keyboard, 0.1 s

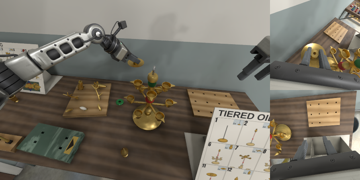R 373 220 283, 0 98 17, 100 0 1, 48. L 5 270 473, 71 64 30, 38 0 -92, 23. Base. Head 8 45. Camera 531, 0 71 71, 100 0 0

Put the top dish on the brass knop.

L> a1 r17 s24 e1 x23
